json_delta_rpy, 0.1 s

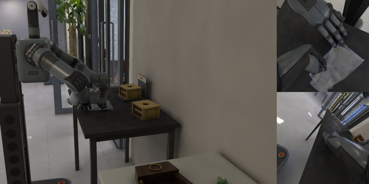R 328 9 806, 8 3 -100, 10 99 4, 29, tips 58 103 74, 33 143 96, 6 153 101, -22 144 97. L 455 111 844, 16 60 -79, 21 76 62, 0, tips 15 -38 124, 24 -50 125, 6 -51 125, -13 -48 121. Base. Camera 241 -1732 1460, 24 93 -26, 97 -25 2

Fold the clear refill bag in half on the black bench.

{"right": {"grip": 0.29}, "left": {"position": {"x": -1.1, "y": -0.6, "z": -0.2}, "rotation": {"roll": 0.0, "pitch": 0.0, "yaw": -0.9}}}
